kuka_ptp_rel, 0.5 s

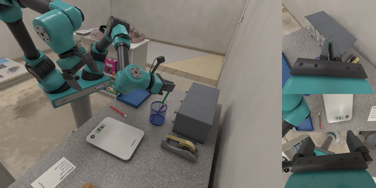R joints -15 21 88 -5 61 -3, 622 -189 1183, 18 31 -93, 33 -91 -24, 94. L joints -23 56 74 -91 86 120, 811 107 1117, 46 82 -33, 87 -49 -1, 8. Camera 1123 -409 1480, -56 59 -58, 70 71 6

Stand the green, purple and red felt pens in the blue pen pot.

L: PTP_REL {A1 1.13, A2 3.55, A3 4.08, A4 -1.43, A5 -0.54, A6 7.68}
L: GRIP(0.0)
